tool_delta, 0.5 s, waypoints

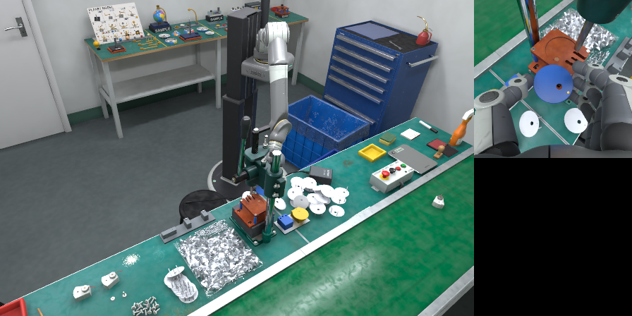R 150 1028 1107, -23 67 -71, -95 -1 30, 69, tips 0 -46 176, 30 41 178, 0 46 178, -30 41 178. Base. Camera 1937, 2 62 79, 100 -3 0

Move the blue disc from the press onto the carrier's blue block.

R509441511493500505485t500502500i500500500m500496500 B500500500
